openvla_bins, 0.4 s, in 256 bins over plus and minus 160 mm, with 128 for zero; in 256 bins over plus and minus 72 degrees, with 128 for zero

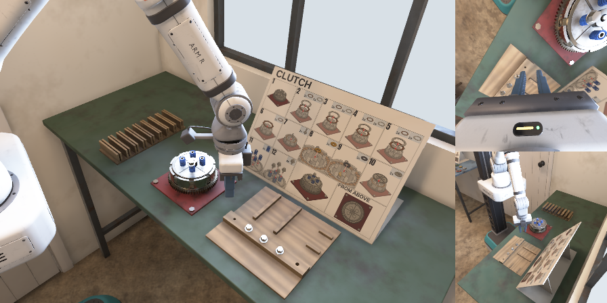R 3 83 803, -1 78 63, -5 -63 78, 22. Camera 672, 1 -78 -62

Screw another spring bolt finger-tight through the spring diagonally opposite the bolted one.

157 172 122 129 80 89 51
